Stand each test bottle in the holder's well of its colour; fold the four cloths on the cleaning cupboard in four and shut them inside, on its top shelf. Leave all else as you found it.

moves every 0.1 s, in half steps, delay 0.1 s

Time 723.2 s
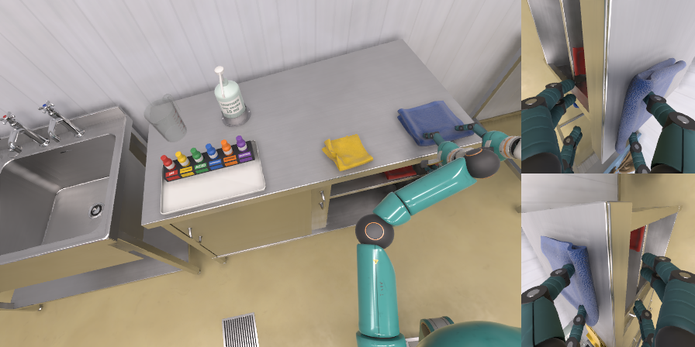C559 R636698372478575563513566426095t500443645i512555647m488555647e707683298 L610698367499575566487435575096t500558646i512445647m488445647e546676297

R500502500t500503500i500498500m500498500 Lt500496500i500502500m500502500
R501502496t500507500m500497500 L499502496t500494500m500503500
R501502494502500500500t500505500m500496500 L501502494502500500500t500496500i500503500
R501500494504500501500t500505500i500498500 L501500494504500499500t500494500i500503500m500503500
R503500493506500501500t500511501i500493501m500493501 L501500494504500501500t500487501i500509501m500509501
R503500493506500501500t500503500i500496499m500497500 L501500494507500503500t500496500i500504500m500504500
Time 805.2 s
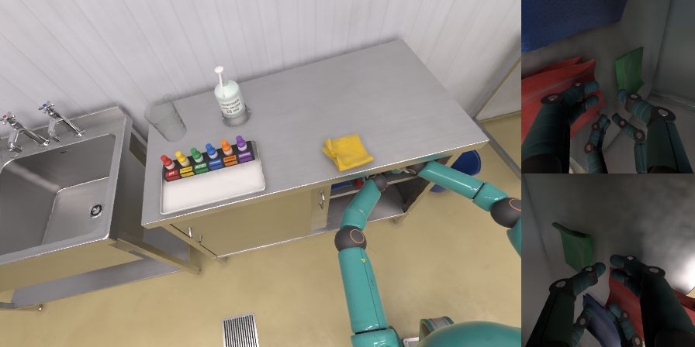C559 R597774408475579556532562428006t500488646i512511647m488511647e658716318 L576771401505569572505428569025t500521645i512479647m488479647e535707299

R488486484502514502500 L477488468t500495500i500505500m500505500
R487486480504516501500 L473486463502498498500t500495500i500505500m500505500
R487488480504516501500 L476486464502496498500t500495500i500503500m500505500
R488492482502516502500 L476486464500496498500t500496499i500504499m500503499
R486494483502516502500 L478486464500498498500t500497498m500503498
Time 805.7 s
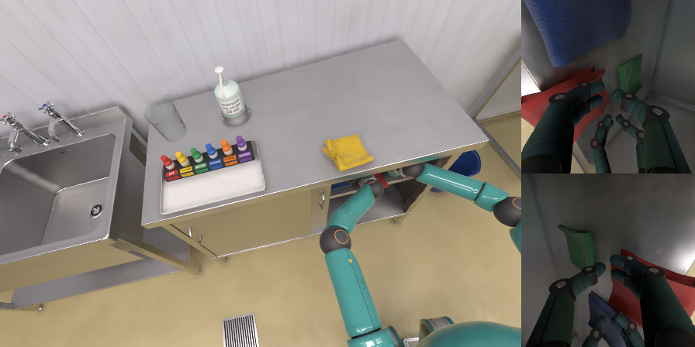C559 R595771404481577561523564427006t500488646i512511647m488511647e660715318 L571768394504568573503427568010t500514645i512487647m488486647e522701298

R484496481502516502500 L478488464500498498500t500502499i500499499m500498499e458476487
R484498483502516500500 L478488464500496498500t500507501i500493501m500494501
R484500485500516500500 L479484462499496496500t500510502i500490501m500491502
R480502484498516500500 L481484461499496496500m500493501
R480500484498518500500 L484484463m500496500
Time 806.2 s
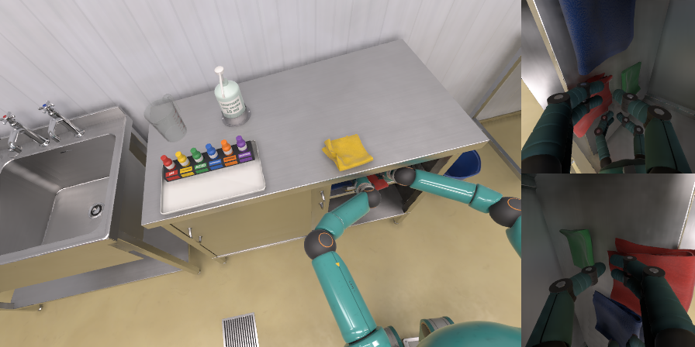C559 R591770399490575565511566425006t500488646i512511647m488511647e656715318 L564764384504568573499427569017t500517645i512484647m488483646e510696294

R479500486500518500500 L485486460500498498500
R479502488500516500500 L485486460499496496500
R477502487498516498500 L485486460e469482482
R475502487498516498500 L487484458500498498500e469484482
R479502488500514500500 L488486466502496498500e476488485
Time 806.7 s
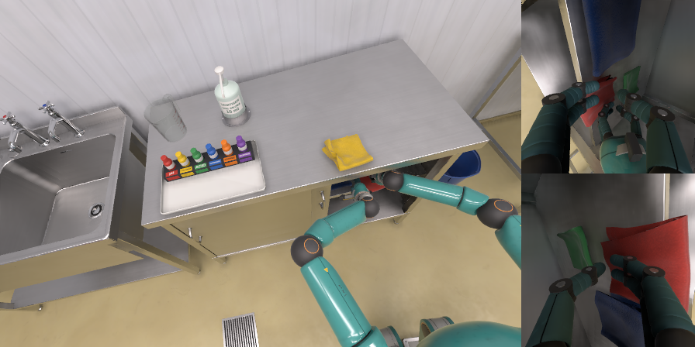C559 R585770396500576565499565424006t500488646i512511647m488511647e647715317 L560760373504568573495427569025t500521646i512480647m488480647e501692290

R490504494500508500500 L494494481
L499496496500500500500
R500502500
hold
hold
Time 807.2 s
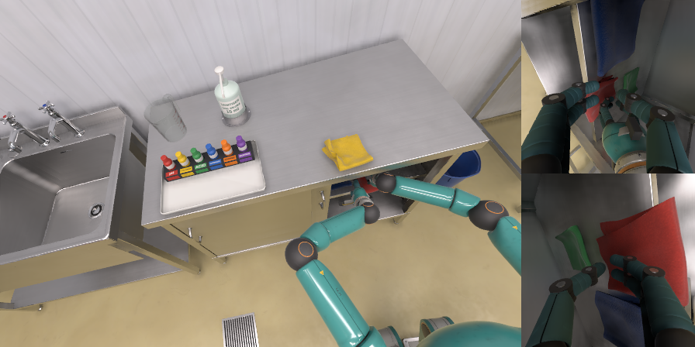C559 R582771394505576564494565424006t500488646i512511647m488511647e642715317 L558758368503568573493427568025t500522646i512480647m488479647e497691287

hold
R500508500
R500516500
R500522500
R500520500
R500520502
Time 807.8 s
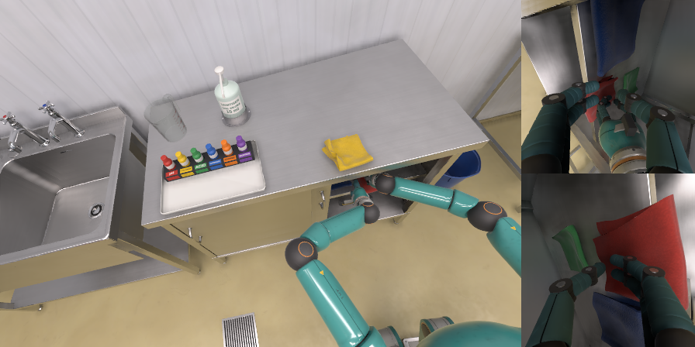C559 R582773394505576564494564424006t500488646i512511647m488511647e641717316 L558758368503568573493427568025t500522646i512480647m488479647e497691288

R500518502
R500512500
hold
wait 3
R500502500
hold
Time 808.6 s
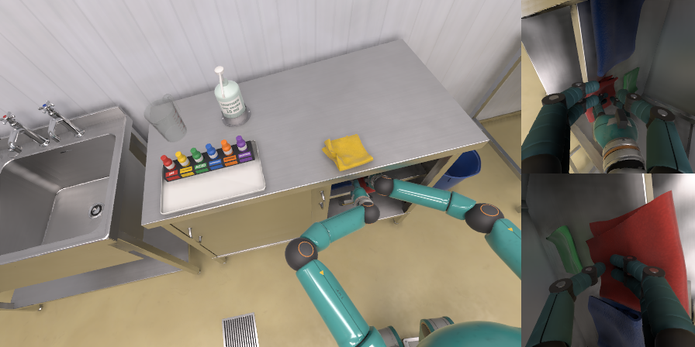C559 R582777394505576564494565424006t500488646i512511647m488511647e640719316 L558758368503568573493427568025t500522646i512480647m488479647e497691288

R500504500
hold
R500502500
R500502500
R500504500
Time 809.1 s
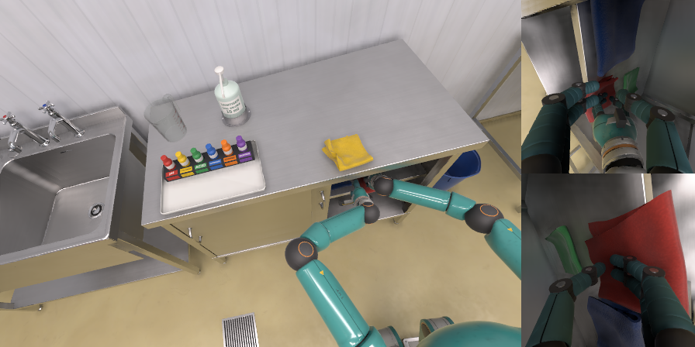C559 R582778394505576564494565424006t500488646i512511647m488511646e640719315 L558758368503568573493427568025t500522646i512480647m488479647e497691288

R505504503
R512502510
R520502516i500501500
R522502518
R522502516
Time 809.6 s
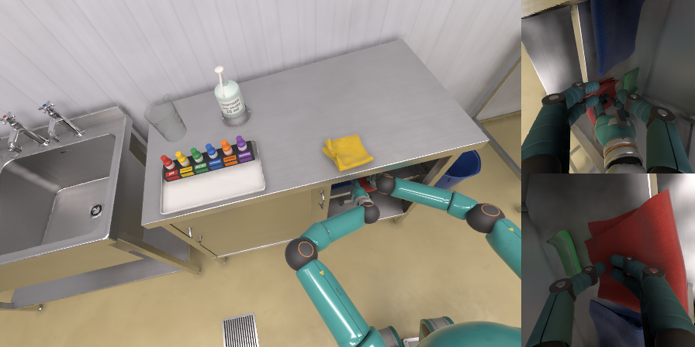C559 R585778397505576564494564424005t500488646i512510646m488511646e641719316 L558758368503568573493427568025t500522646i512480647m488479647e497691288

R520504516m500501501
R520504516i500502500
R522502516
R522502518
R520504518i500502501
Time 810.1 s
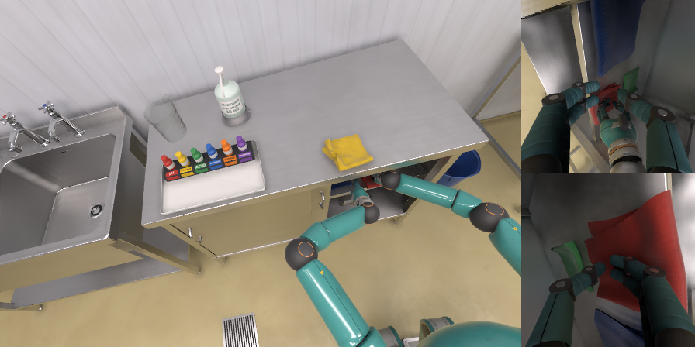C559 R591778401505577564494564424006t500488646i512510646m488510647e644719316 L558758368503568573493427568025t500522646i512480647m488479647e497691288

R521504514i500502501
R525502511
R526504509m500502500
R526504507i500502501
R526502507i500503501
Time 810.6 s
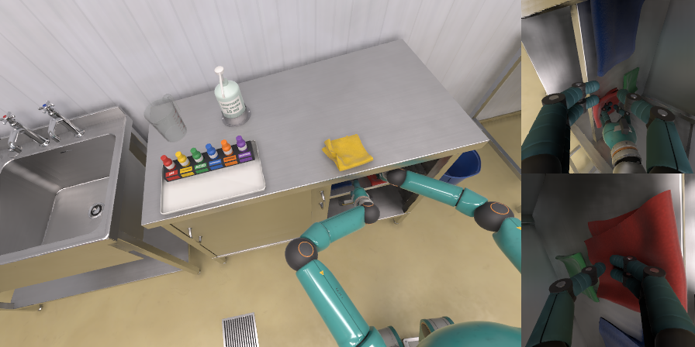C559 R597778404505576564494564424005t500488646i512510646m488510646e647719316 L558758368503568573493427568025t500522646i512480647m488479647e497691288

R524502509
R524504509
R526504507
R526502507m500502501
R526504509
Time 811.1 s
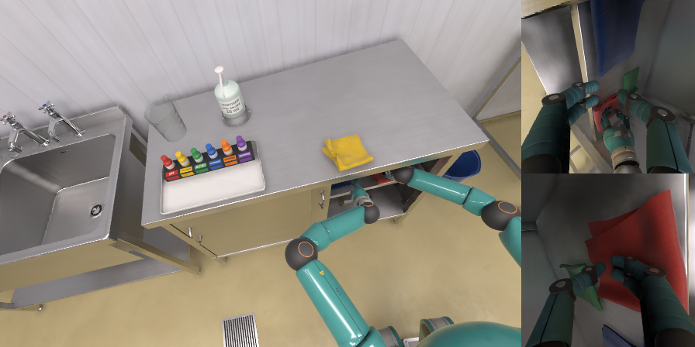C559 R603778406505576564494564424006t500488646i512511646m488511646e653719317 L558758368503568573493427568025t500522646i512480647m488479647e497691288

R524504509
R526504507
R528504506i500502501
R526502509
R524502509
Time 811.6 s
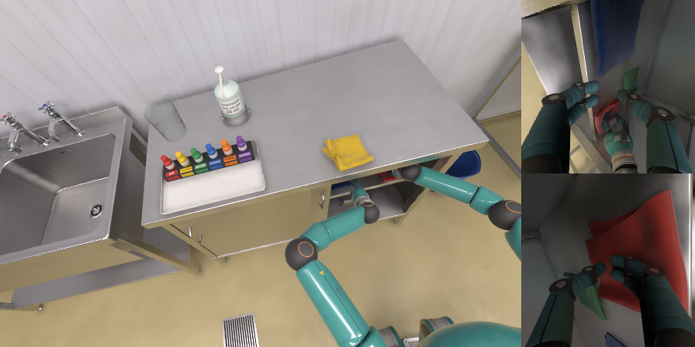C559 R610778408505576564494564424006t500488646i512511647m488511647e658719317 L558758368503568573493427568025t500522646i512480647m488479647e497691288

R521504510
R519504510
R519502510m500501500
R519502510
R519504512
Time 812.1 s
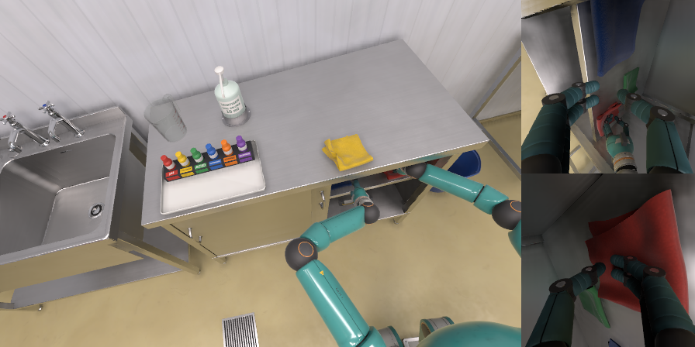C559 R615778410504577564494564424006t500488646i512511647m488511647e660719317 L558758368503568573493427568025t500522646i512480647m488479647e497691288

R514504509
R507502505
hold
hold
hold
R496476491504500501500t500492500i500511501m500510501 L499498494500498498500t500508500i500492500m500492500
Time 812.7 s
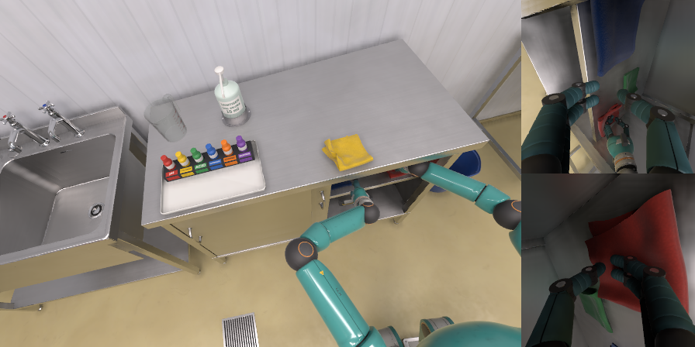C559 R618778412505577564494564424006t500488646i512511647m488511646e661718317 L558758368503568573493427568025t500522646i512480647m488479647e497691288

R491450479508498500500t500491500i500514500m500513500 L495496487502498498500t500510500i500490500m500490500
R486448464511494502500t500492500i500510500m500509500 L494490481502498498500
R478464447509490502500i500502499m500503500 L495488479502498498500
R473476434507488503500 L495486479
R469478425507488503500t500495500i500502500m500503500 L495484477502498498500t500503500i500497500m500497500
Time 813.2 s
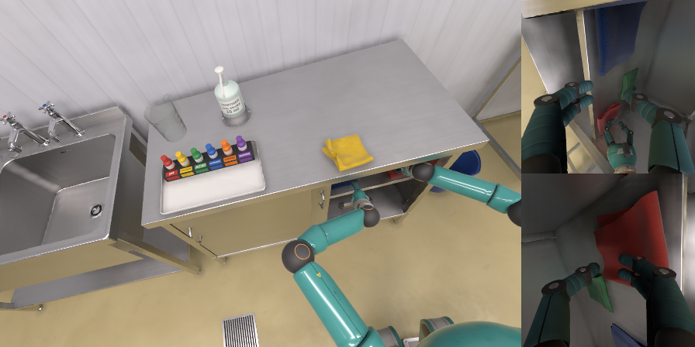C559 R615769404501572569497569428026t500479646i512523647m488522647e671715316 L557756365503567574491427567044t500531646i512470647m488470647e494690286

R469478423507488503500t500487500i500511500m500511500 L494482475
R467476425507488503500m500511500 L494482475502498500500
R466474428505488503500 L494480475
R467472434503488503500 L494480475i500499500e489480488
R469470435503488503500 L494478475500500498500
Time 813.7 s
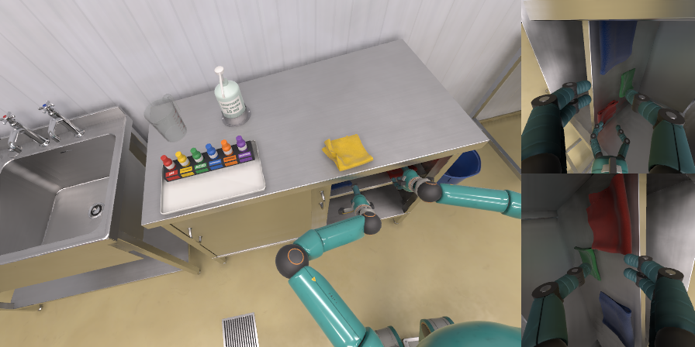C559 R606762384491568573503574432048t500467646i512531647m488531647e680715314 L556751358503566575489426566049t500534646i512468647m488468647e490688282

R469468435503490503500 L494478473
R467468436503490503500 L494478473
R466468438503488503500 L494476473500502500500
R467466442503488503500 L494474473
R467464444503490503500t500497500i500504500m500504500e491484506 L492472473t500504500i500496500m500496500
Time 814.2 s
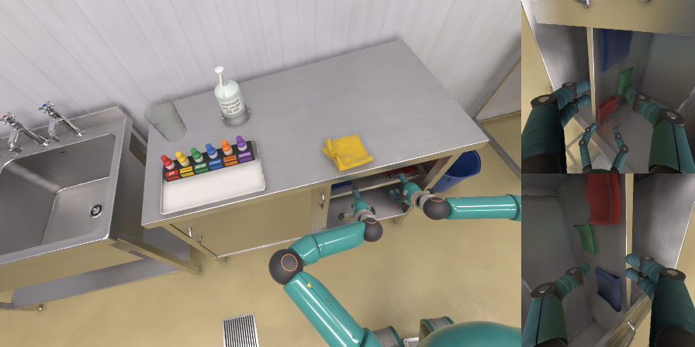C559 R596753366481565574507576435050t500466646i512533647m488533647e682713313 L554745351504566575489426566049t500534646i512467647m488468647e486683278

R466462446503490503500t500493500i500508500m500508500 L492470473t500508500i500492500m500492500
R463458451503490503500 L492468473500500498500
R461454453500494502500 L490464472e484474473
R461450453498498500500 L489460470
R461448453496498501500 L489456468498502500500
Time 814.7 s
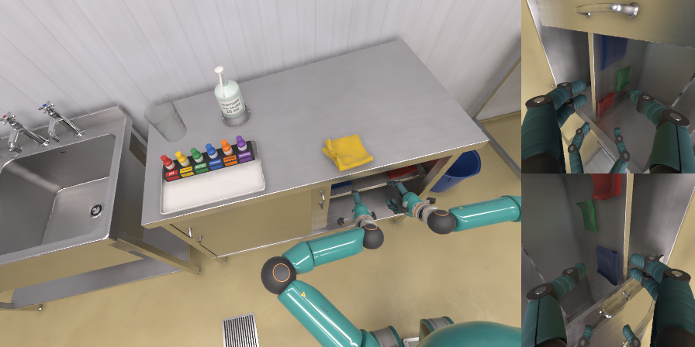C559 R586742352473562574510578438063t500459646i512540647m488540647e677709316 L552736343505566575488426566063t500541646i512460647m488460647e481678272

R461444455496498501500 L489452470498502498500
R464440459496498501500 L490450472
R468438464t500496500i500504500m500504500 L489446476t500504500i500496500m500496500
R473436471498498500500t500492500i500508500m500508500 L492444483t500508500i500492500m500492500e487470470
R477436478496498501500 L494442489498502498500
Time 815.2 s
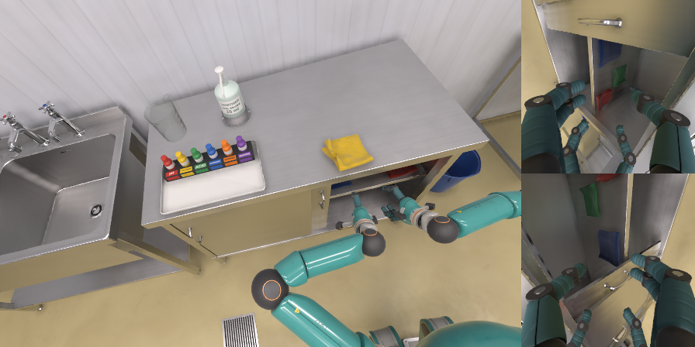C559 R576726341471564571511576436065t500458646i512541647m488541647e664701319 L548723335506567574488426567066t500542646i512459647m488459647e476672263

R480426486 L494436493
R479420490496500501500 L493430497498500498500
R476414495494500501500 L492422502
R475416499494498499500 L491422504498500500500e503488493
R477424505494498499500 L489430506496500501500e503500503
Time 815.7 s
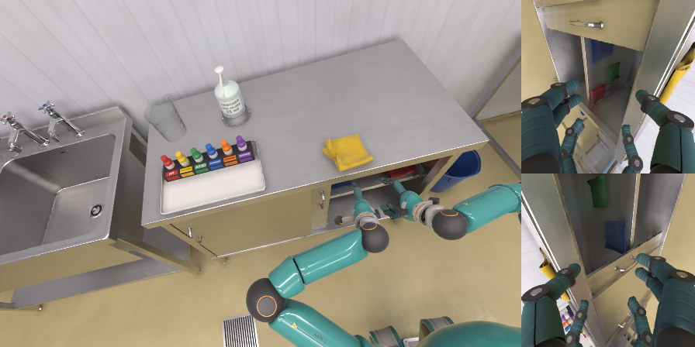C559 R570706337470567568511574433079t500451646i512548647m488548647e655689319 L547704334507568573488428568080t500549646i512452647m488452647e475666257

R476434511t500497500i500503500m500503500 L488442511t500503500i500497500m500497500e503500505
R477452524494500499500 L488454521496500499500
R476466538494500499500 L487466536496500499500
R477478562494500499500 L487478562494500499500
R478484577494500499500 L487486579494500499500
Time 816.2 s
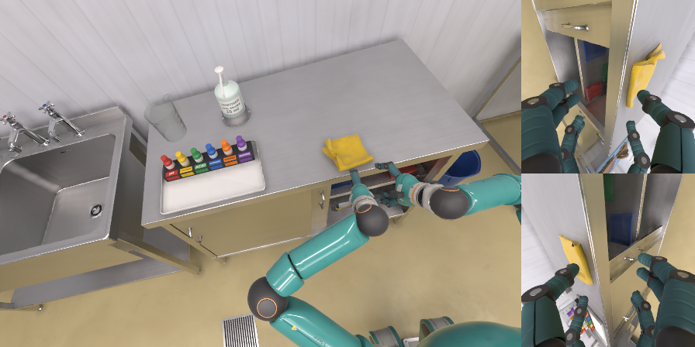C559 R564690342470571564512569429084t500449646i512550647m488550647e648679317 L543689338507571570488431571085t500552646i512450647m488450647e477665258

R487494552 L491494553
hold
L500498500
hold
hold
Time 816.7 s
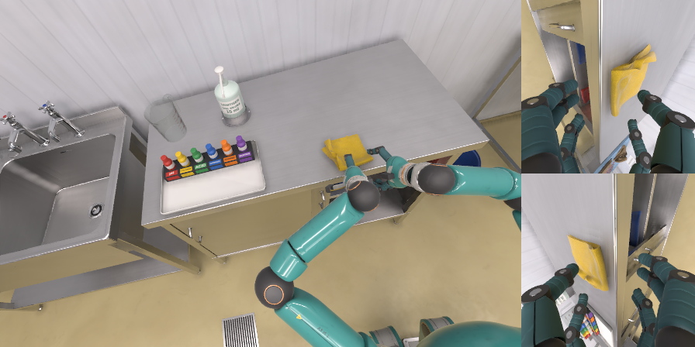C559 R561688352470573562512567427085t500449646i512550647m488550647e645678317 L542688349508573568488433573085t500552646i512449647m488450647e481665264

hold
R500500500
hold
R498502502 L498502502
R496508511 L498508509
R495514522 L495514515
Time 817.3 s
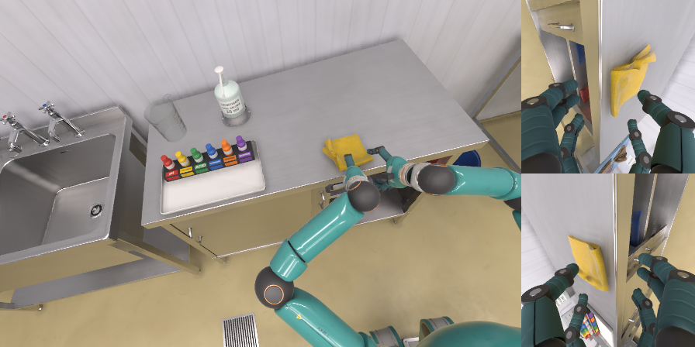C559 R560688353470573562512567427085t500449646i512550647m488550647e645679317 L542688349508573568488433573085t500552646i512449647m488450647e480665264

R495518522498498500500 L496520517498500498500
R495520515 L499522513
R498522509 L499524506
R499524504 L500524502
R500526500 L500526500
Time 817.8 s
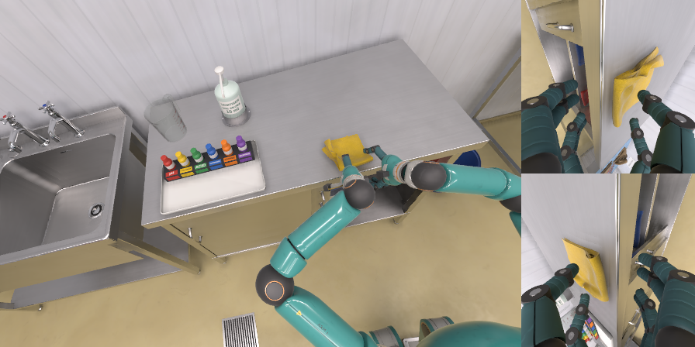C559 R559694357470573561513567426085t500449646i512550647m488550647e645682317 L541694353508573567487434574085t500552646i512449647m488450647e481667266

R500528500 L500526500e495502495
R500518500 L500516500
hold
hold
L500502500
hold
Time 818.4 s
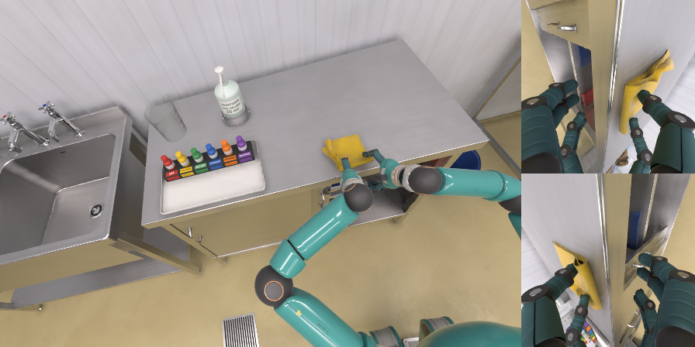C559 R559698357470573561513567426085t500449646i512550647m488550647e646685318 L541698353508573568487434574085t500552646i512449647m488450647e480668265

R500502498 L500502498
R500504498 L500502498
L500504500
R500504500 L502504500
R500504498 L502504500
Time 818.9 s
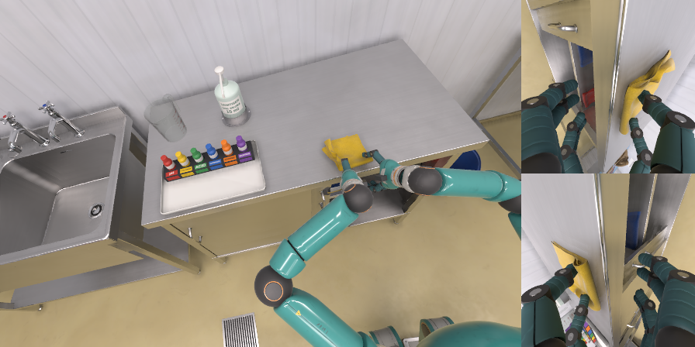C559 R559699357470573561513567426085t500448646i512550647m488550647e646685318 L541699352508573568487434574085t500552646i512449647m488450647e480668265

R500504498
R500504498t500502500i500498500m500498500 L500504498t500497500i500502500m500502500
R500504498502500500500t500506500 L501504496502498500500t500494500m500503500
R501502496504500499500t500505500i500497500 L501502496504498501500t500495500
R501502494504500501500 L501502496504500501500i500502500m500503500
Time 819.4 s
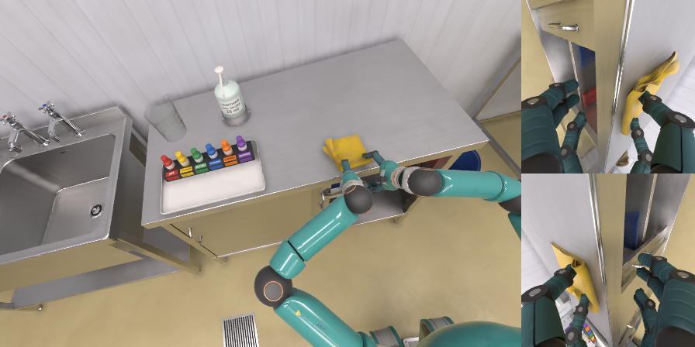C559 R559699356470573562513567427084t500449646i512549647m488549647e646686318 L541699352508573568487433573083t500551646i512450647m488451647e479669265

R501502494504500501500t500512500i500492500m500493500 L501502496504500501500t500489499i500508500m500508500
R501500496506500501500t500504500i500496500m500496500 L501500496506500501500t500497500i500504500m500504500
R501500496508500500500t500499500i500495500m500496500 L501500496507500503500t500497500i500504500m500504500
R501502496509500502500t500499500i500498500 L501502496507500503500t500498500i500503500m500502500
R501502496509500502500t500507500i500493500m500494500 L499502496509500502500i500505500m500504500
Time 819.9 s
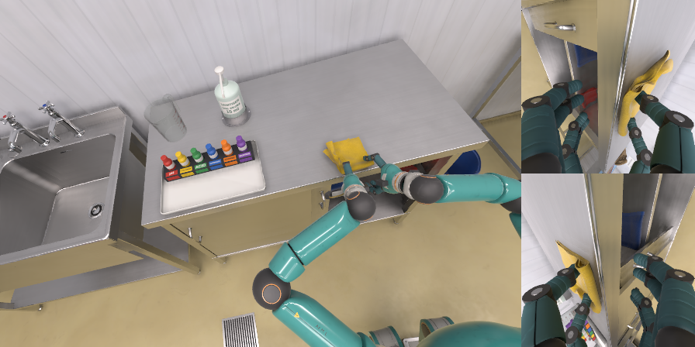C559 R560699355469569566512572431074t500453646i512544647m488545647e647686318 L542699351507569572488429569073t500546646i512456647m488457647e478669264

R501500496509500502500t500503500i500497500m500497500 L499500496511500502500t500497500
R501500496511500502500t500504500i500495500m500495500 L501500496511500502500t500495500i500505500m500505500
R501500496511500502500t500505500m500496500 L501500496511500502500t500495500
R501500494511500502500i500496500m500495500 L501500496513500501500t500495500i500505500m500505500
R501500496513500503500t500505500i500497500m500495500 L501500496513500503500t500495500
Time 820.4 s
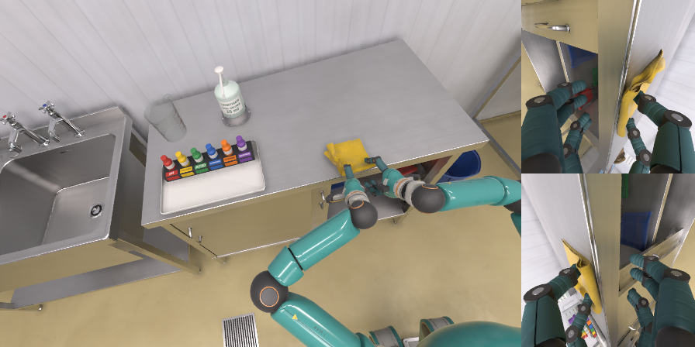C559 R560699354468562572511578438065t500456646i512538647m488539647e649687319 L542699350505562578489422562063t500542646i512462647m488462647e476670262

R501500496515500503500t500505500i500495500m500495500 L501500496513500503500t500495500i500505500m500505500
R501500496513500503500t500505500m500496500 L501500496513500503500t500495500
R501500496513500503500t500505500i500495500m500495500 L501500496515500503500t500495500i500505500m500505500
R501500496515500503500t500505500 L501500496515500503500t500495500
R501500494515500503500t500505500i500495500m500495500 L501500496515500503500t500495500i500505500m500504500
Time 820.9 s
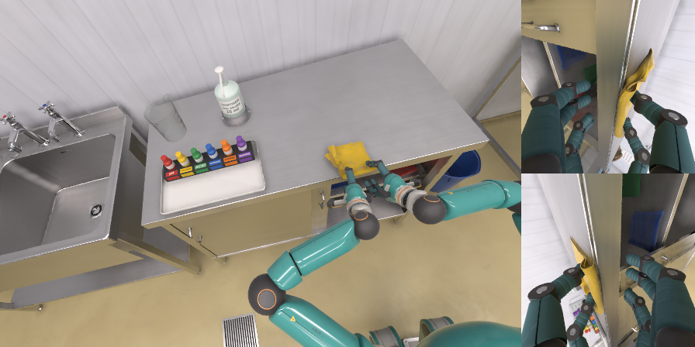C559 R560699353466551579509585449053t500463646i512532647m488533647e651689319 L542699349504551586491415551051t500536646i512467647m488468647e475672261

R501500494515500503500t500505500 L499500496515500503500t500495500m500503500
R501500496517500502500t500505500i500495500m500495500 L499500496515500503500t500495499i500504499m500503499
R501500496517500502500t500506500 L501500496515500503500t500487497i500510498m500510498
R501500496515500503500t500506500 L501498496515500503500t500498500i500502500m500501500
R499500496509500502500t500505499i500496499m500496499 L502500498511500502500t500490498i500507499m500507499
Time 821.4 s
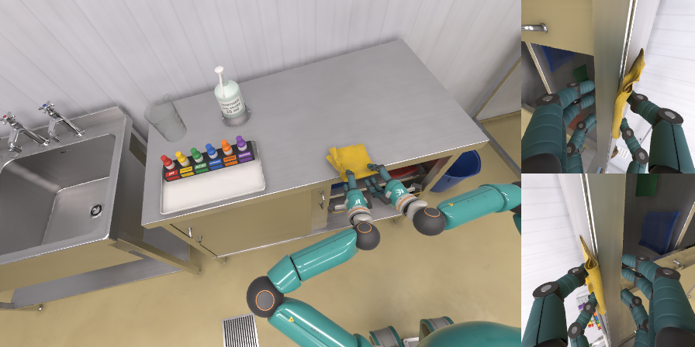C559 R560698351465538586507592462041t500469646i512526647m488527647e652690319 L542698348503538592493408538038t500529645i512474646m488474646e473675260

Ri500500499m500499500 Lt500500501i500498501m500498501
R500504500 L500502502
Ri500502500m500501500 L500504502t500502501
Rt500503500 Li500498500
hold
